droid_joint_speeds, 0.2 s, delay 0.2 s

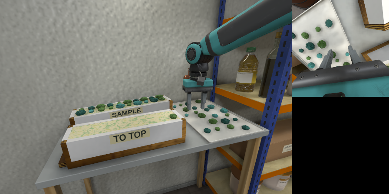R joints -15 9 105 0 66 27, 697 176 80, 0 1 -100, 21 98 1, 48. Camera 184 507 334, 92 -20 -33, -23 -97 -5

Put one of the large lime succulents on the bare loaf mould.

[0.12, 0.07, 0.01, 0.01, -0.09, -0.06, 0.56]
